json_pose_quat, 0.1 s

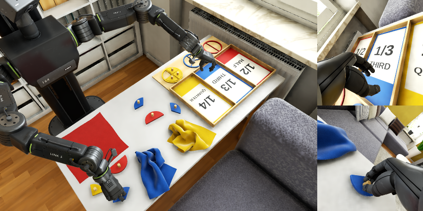R 724 -114 33, 0 0 -100, 100 -5 0, 4, tips 13 32 105, 20 48 106, 6 49 106, -8 34 48, -18 34 44. L 557 586 74, -1 4 -100, -65 -76 -2, 29, tips 12 -19 105, 20 -59 105, 5 -60 105, -8 -34 55, -18 -33 50. Base. Camera 1024 -132 926, -45 37 -81, 68 73 -5
{"right": {"position": [0.724, -0.114, 0.033], "rotation": [0.000, -0.726, -0.688, -0.001], "gripper": 0.004, "thumb": [0.013, 0.032, 0.105], "index": [0.020, 0.048, 0.106], "middle": [0.006, 0.049, 0.106], "ring": [-0.008, 0.034, 0.048], "little": [-0.018, 0.034, 0.044]}, "left": {"position": [0.557, 0.586, 0.074], "rotation": [0.017, -0.938, 0.345, 0.010], "gripper": 0.029, "thumb": [0.012, -0.019, 0.105], "index": [0.020, -0.059, 0.105], "middle": [0.005, -0.060, 0.105], "ring": [-0.008, -0.034, 0.055], "little": [-0.018, -0.033, 0.050]}, "base": [0.000, 0.000, 0.000]}

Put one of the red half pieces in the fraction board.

{"right": {"position": [0.717, -0.118, 0.065], "gripper": 0.000, "thumb": [0.014, 0.045, 0.100], "index": [0.019, 0.043, 0.104], "middle": [0.005, 0.042, 0.103], "little": [-0.018, 0.034, 0.043]}, "left": {"position": [0.557, 0.546, 0.090], "rotation": [0.006, -0.918, 0.398, 0.003], "gripper": 0.028, "thumb": [0.013, -0.019, 0.105]}}
